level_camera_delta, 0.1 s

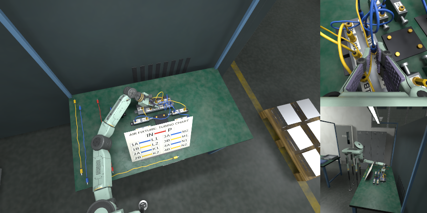R 51 1119 537, 71 71 -3, -6 2 -100, 12. Base. Camera 1189, 7 90 43, 100 -8 0

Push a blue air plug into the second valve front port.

R499498500500500500512 B500500500
